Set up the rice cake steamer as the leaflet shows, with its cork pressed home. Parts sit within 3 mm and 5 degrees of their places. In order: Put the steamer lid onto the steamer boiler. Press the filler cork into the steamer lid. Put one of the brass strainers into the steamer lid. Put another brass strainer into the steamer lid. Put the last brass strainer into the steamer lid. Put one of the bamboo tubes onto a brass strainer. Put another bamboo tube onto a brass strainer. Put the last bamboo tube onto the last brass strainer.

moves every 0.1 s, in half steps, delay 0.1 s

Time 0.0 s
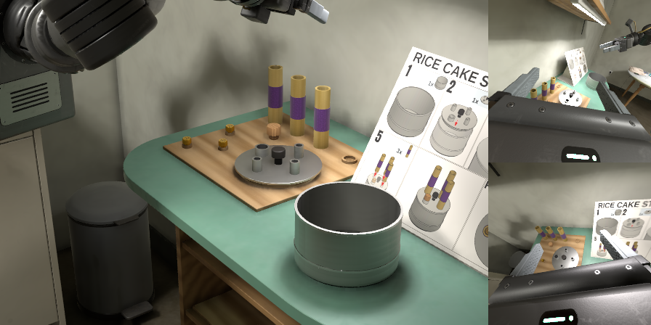C526 R516592579550550571581501442110e455562472 L454594660589507455455504411110e365626733

hold
B500500495
B500500484
B500500468
R500500496 B500500453
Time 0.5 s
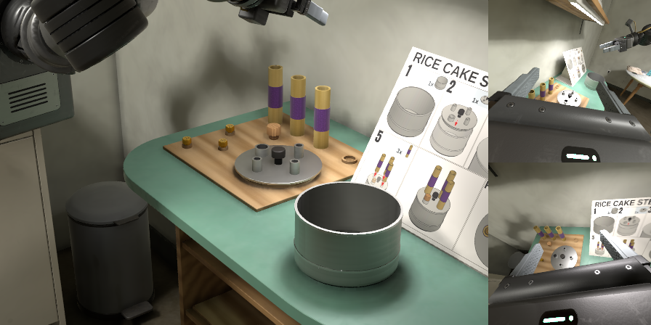C526 R515592572553550568579501438110e450562468 L457594656587507451450503413110e371626733

R500500494 L502500496 B500500442
L502500496 B500500434
B500500430
B500500431
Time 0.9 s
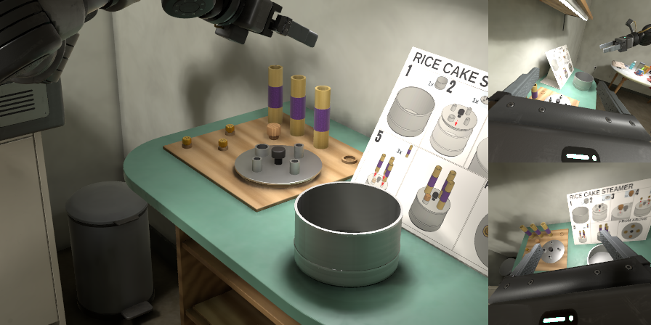C526 R508592543565550557565501424110e424563455 L468594637576507435435504424110e399626729

B500500435
B500500443
B500500455
B500500469
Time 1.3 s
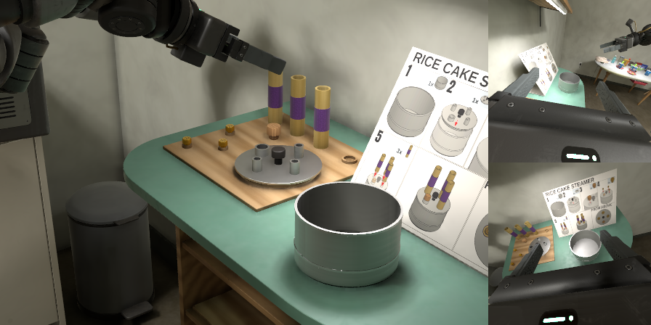C526 R498592519574550545551501414110e399563447 L475594618563507423422504437110e423626722

B500500485
R502500505 L498500505
hold
hold
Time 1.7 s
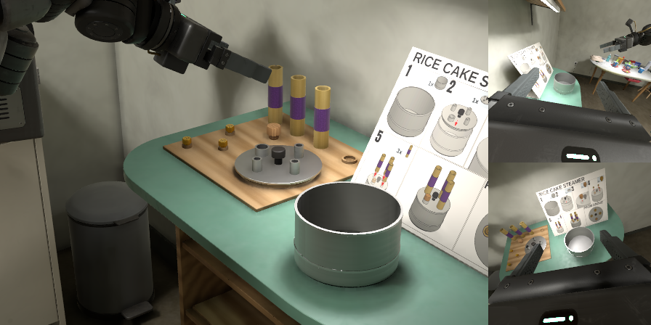C526 R496592516576550543549501413110e396563446 L475594616561507421421504439110e426626720

hold
hold
E504500
E524500
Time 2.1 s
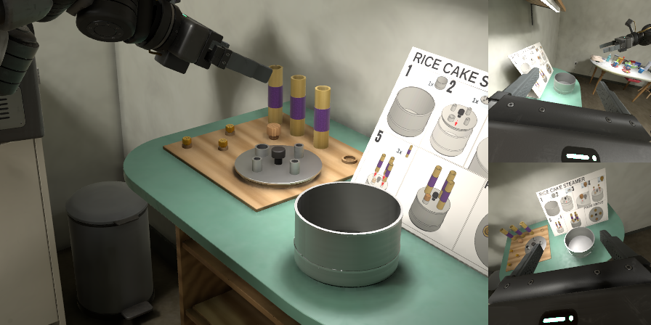C526 R496592516576550543549501413110e396562446 L475594616561507421421504439110e426626720

E554500
E582500
E593500
E581500
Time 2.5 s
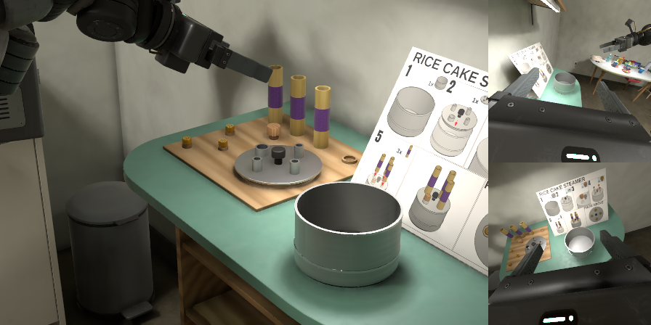C526 R496592516575550543549501413110e396562446 L475594616561507421421504439110e426626720

E551500
hold
hold
hold
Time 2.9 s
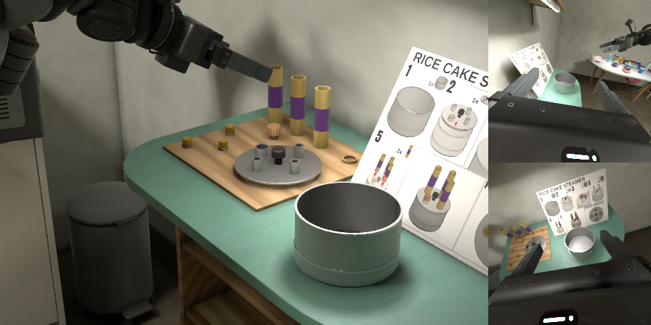C526 R496592516575550543549501413110e396562446 L475594616561507421421504439110e426626720

hold
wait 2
L501500514500496500500
L503500532500492500500
L506500558500486500500
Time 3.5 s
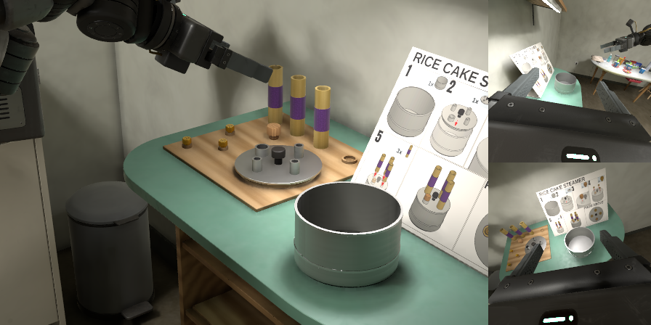C526 R496592516575550543549501413110e396562446 L476594619563507423422504437110e424626722

L507500582500480500500
L510500604500476500500
L509500614500472500500
L511500621500472500500
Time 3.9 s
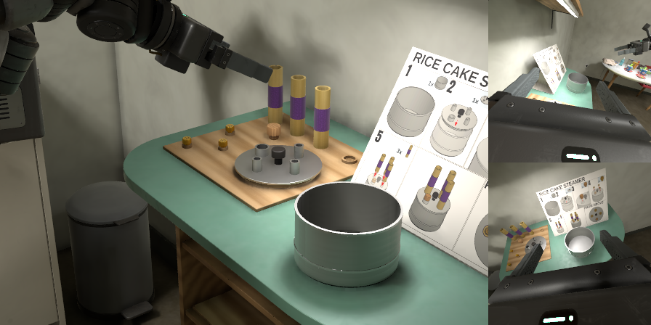C526 R496592516575550543549501413110e396563446 L477594638574507433433503426110e411625733

L511498623500470500500
L511500623500470500500
L511498621500470500500
L509500610500472500500
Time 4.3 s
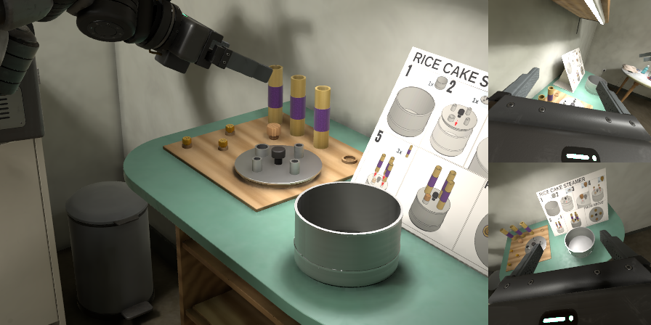C526 R496592516575550543549501413110e396563446 L480594662586507450450503414110e394623742

L508500594500476500500
L505500570500482500500
L504500546500488500500
L503500522
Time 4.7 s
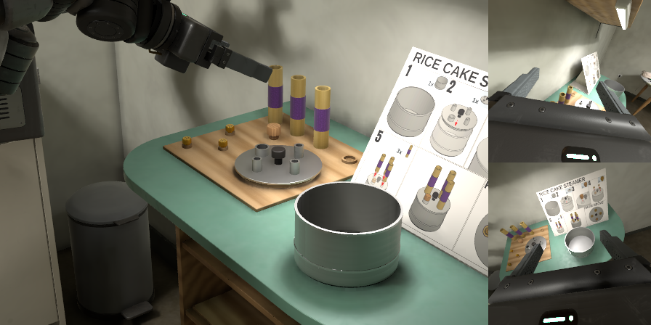C526 R496592516575550543549501413110e396563446 L481594677592507461461503408110e384622746

hold
hold
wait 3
R502502500
R504506500504500502500
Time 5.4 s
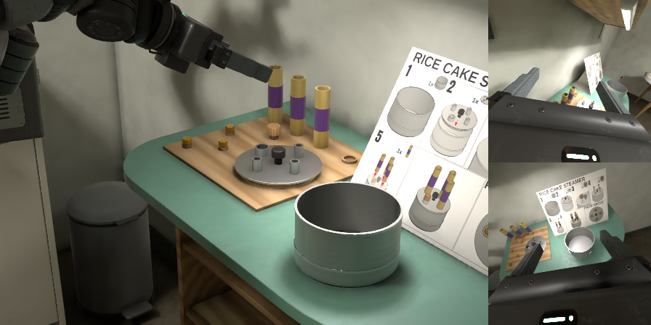C526 R496592516576550543549501413110e396563446 L481594678592507462462503408110e384622746

R510512502508502504500e518522491
R516520507512502506500e533534487 L500500500
R524528511516502507500e543544486
R527534515518502511500e555552486
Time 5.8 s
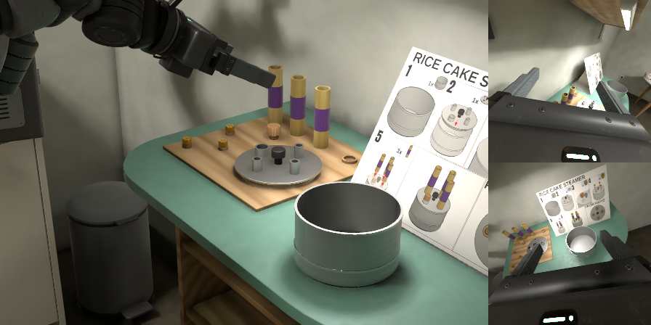C526 R498595517574550545548508413110e402568444 L481594678592507462462503408110e384622746

R531540525519502513500e567560487
R535546535519502515500e578562491
R538552550519500517500e594564500
R539556562519498519500e604566508
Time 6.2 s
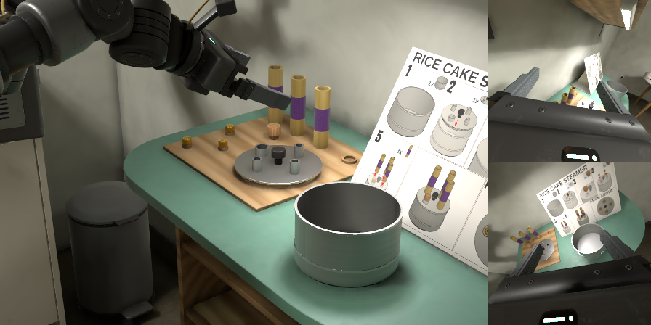C526 R505604522570550551545524414110e417581442 L481594678592507462462503408110e384622746

R537558576515494521500e613560519
R534558589511492520500e623550531
R530556601507492520500e628542545
R526552609501490518500e630530557 Le500500500
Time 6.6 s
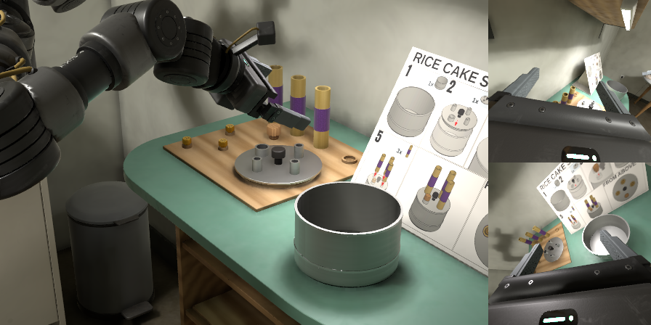C526 R512615538561553559544539419110e441591448 L481594678592507462462503408110e384622746

R517548613495488518500e631518571
R513540611489488514500e625498581 Le498500502
R507538610486488511500e616486591
R504530604480490505500e608470599 Le498498502
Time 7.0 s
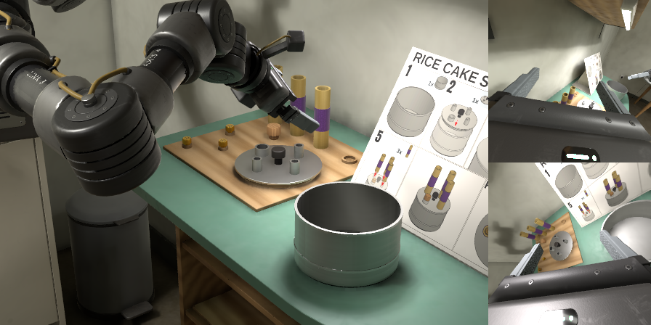C526 R516625560549562561546541421110e466592463 L481594678592507462462503408110e384622746

R500524594478490501500e594460602
R501520582474492497500e582454603
R501514570474492495500e566446601
R502508558474494493500e552442596
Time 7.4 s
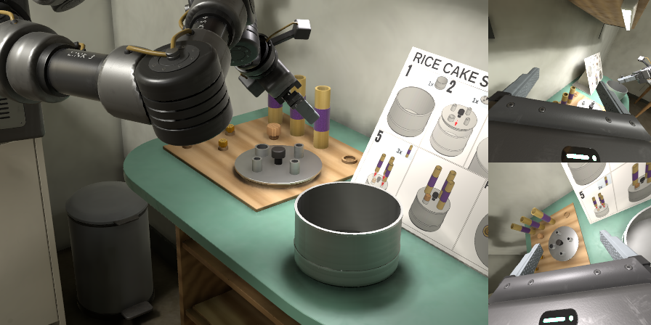C526 R517630579545571554551528419110e483584483 L481594678592507462462503408110e384622746

R504504548476496491500e540444590
R504500538476496489500e531448583
R505498530479498487500e521448573
R505496524483498487500e514456561
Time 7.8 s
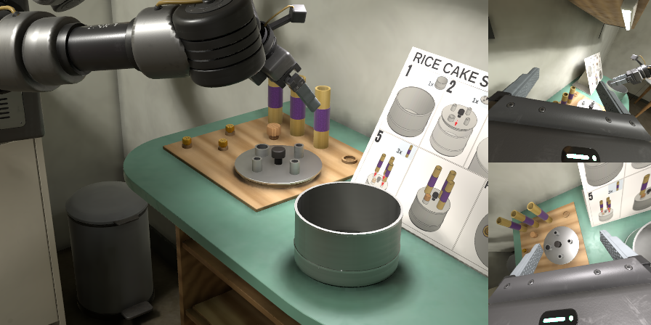C526 R518631588548577543555511417110e490573500 L481594678592507462462503408110e383622746

R505496516486500489500e508464546
R506496510490500494500
hold
R502500502
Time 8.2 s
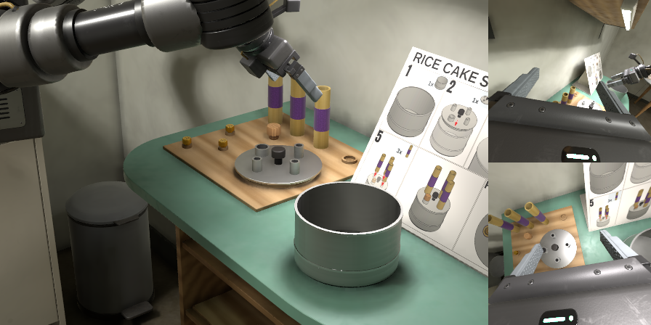C526 R519630591553577536556501417110e491568507 L481594678592507462462503408110e384622746

hold
hold
hold
R496506506500504500460e501490514
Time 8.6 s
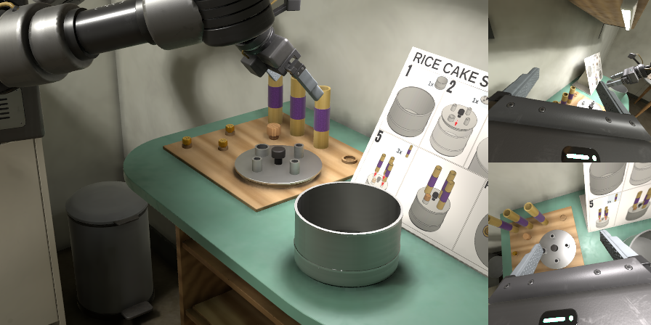C526 R519630591553577536556500417110e491568507 L481594678592507462462503408110e383622746

R496514510500510500460e503480532
R493524520500518500460e505470562
R489534526500526500460e506464590
R487542531498534500460e505460618
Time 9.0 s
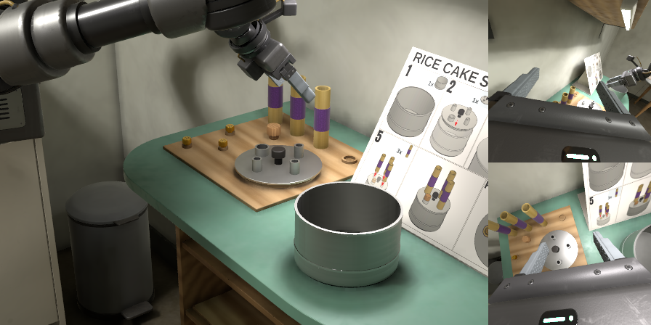C526 R518635595557577530546501411071e492563518 L481594678592507462462503408110e383622746

R487548533498538500474e494454642
R484552537500540500500e484458655
R482554539500540500500e473468661
R480560543500542502500e467492663
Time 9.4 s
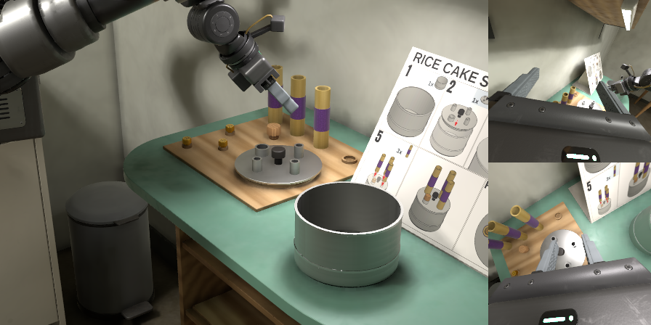C526 R515645602562577514521500402045e489555548 L481594678592507462462503408110e383622746

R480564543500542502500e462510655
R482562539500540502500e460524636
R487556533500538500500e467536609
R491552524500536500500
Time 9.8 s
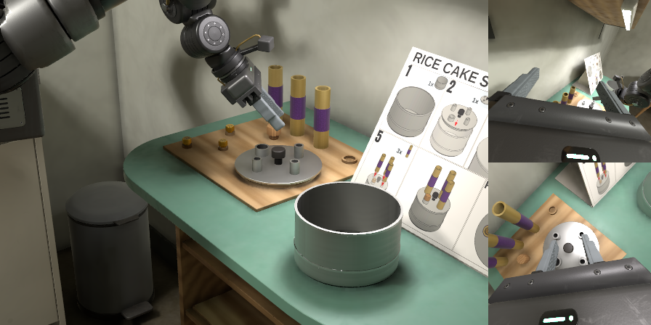C526 R512657610563577496493500400045e482559575 L481594679592507462462503408110e384622746

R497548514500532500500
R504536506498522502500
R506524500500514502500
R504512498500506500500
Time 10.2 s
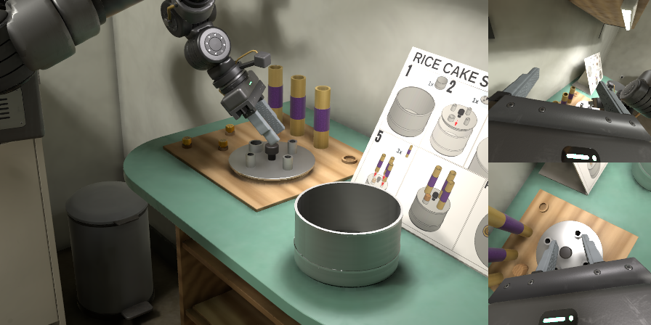C526 R512665612561578485476500403045e481567583 L481594678592507462462503408110e384622746

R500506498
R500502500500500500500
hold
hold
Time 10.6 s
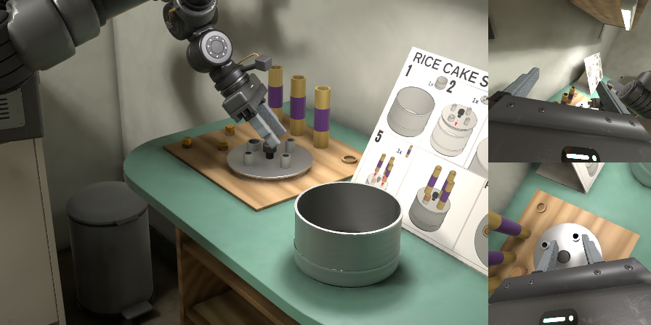C526 R512666612561578484475500403045e481568583 L481594678592507462462503408110e384622746

hold
R496500506
R491500514
R485502523
R483504529
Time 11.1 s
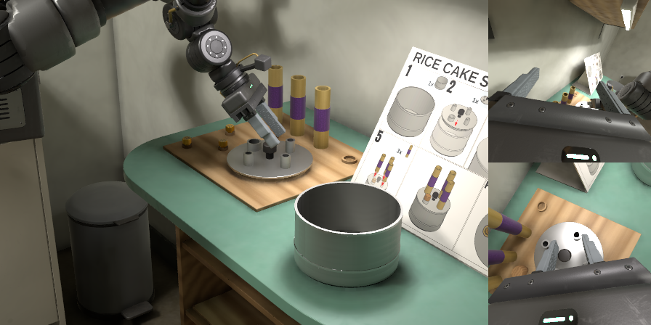C526 R511666614561578484475500403045e480569586 L481594678592507462462503408110e384622746

R485504525
R491502518
R496502508
R498500502
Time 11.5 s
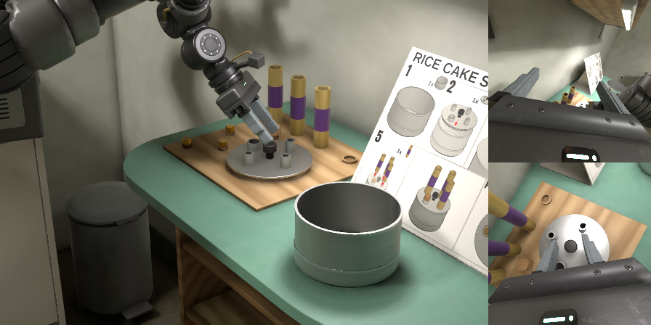C526 R508666618561578484475500403045e478570589 L481594678592507462462503408110e384622746

R498500500
hold
hold
R502506498
R504516496
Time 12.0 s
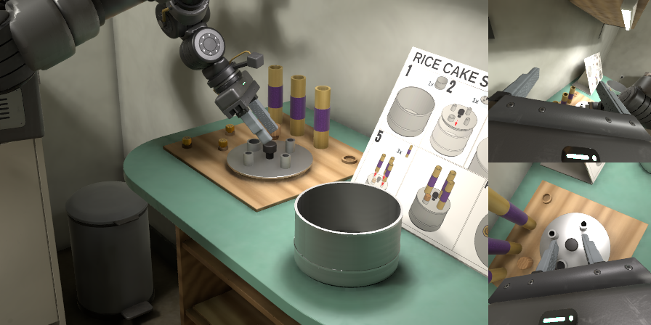C526 R508667619561578484475500403045e478570589 L481594678592507462462503408110e384622746

R504524496
R504526498
R502524500
R500520500
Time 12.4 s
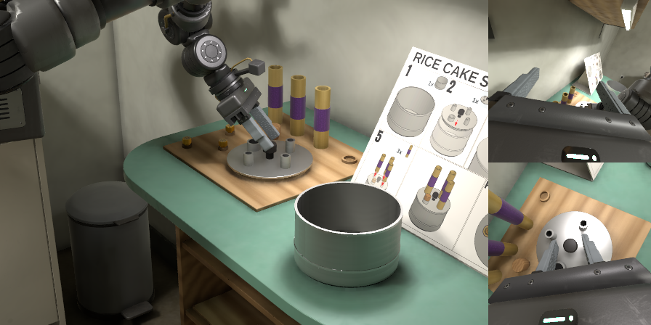C526 R509671618561578484475500403045e479575590 L481594678592507462462503408110e384622746

R500512500
R500504500
hold
R498500500500500500460
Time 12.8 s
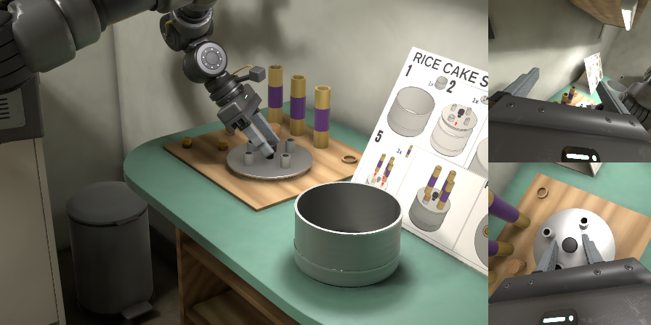C526 R509673618561578484475500403045e479576590 L481594678592507462462503408110e384622746

R500500500500500500460
R500500500500500500460
R500500500500500500470
hold
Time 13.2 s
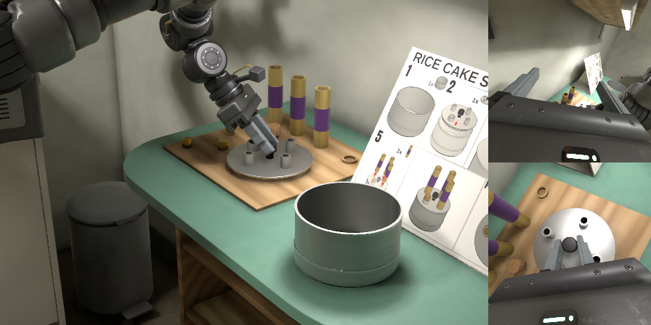C526 R509673618561578484475500403027e479576590 L481594678592507462462503408110e384622746

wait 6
R500486500500498500500
R500470500500496500500
R504444494500492500500e499446480
R504424488500486500500
R509416476500478498500
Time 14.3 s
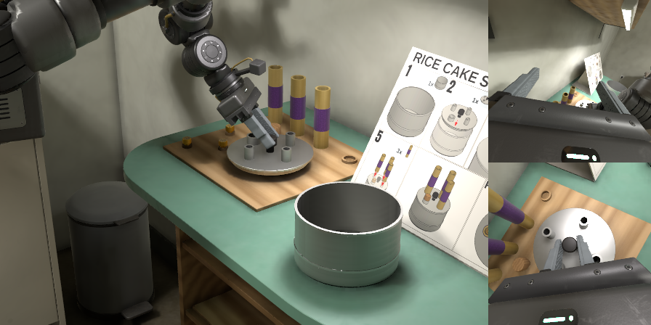C526 R509666618561578487479499402027e479567586 L481594679592507462462503408110e383622746

R514422463500470498500
R520438451500466500500
R522450443500462500500
R525460433500462500500
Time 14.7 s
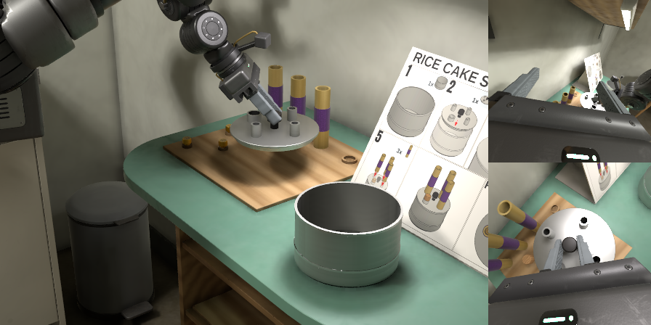C526 R512652610563578500500500400027e483554568 L481594678592507462462503408110e383622746

R527466423500462500500
R529474417500462500500e535506319
R530482415500462500500e528530307
R527488423500462500500e510536314
